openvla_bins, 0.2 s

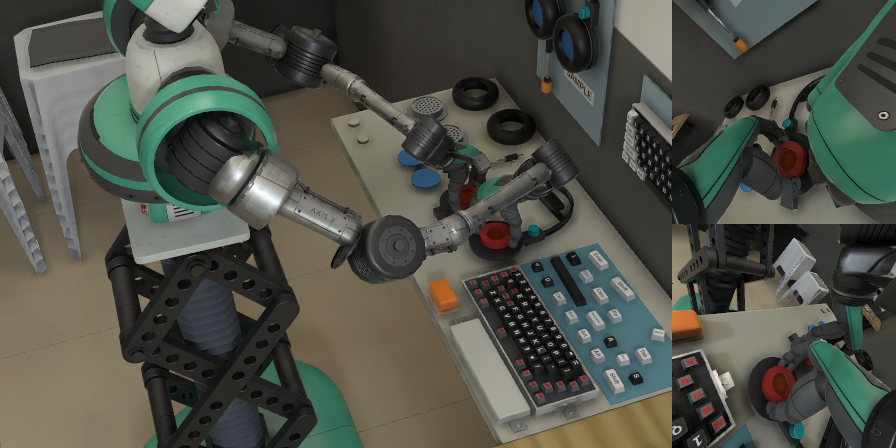R 282 15 1782, 11 74 67, -74 -39 55, 54, tips 15 11 125, 24 80 126, 7 80 126, -10 40 66, -21 39 59. L 239 -55 1865, 10 74 67, -59 59 -56, 52, tips 15 -13 124, 24 -80 126, 6 -80 125, -10 -40 65, -22 -39 59. Base. Camera 1249, -9 -74 -66

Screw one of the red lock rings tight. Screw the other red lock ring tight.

128 128 128 128 129 129 96 129 140 126 127 122 127 128 123 126 128 128 126 128 128 126 128 128 128 128 129 129 96 129 122 127 128 132 127 128 132 127 128 128 127 128 128 127 128 128 128
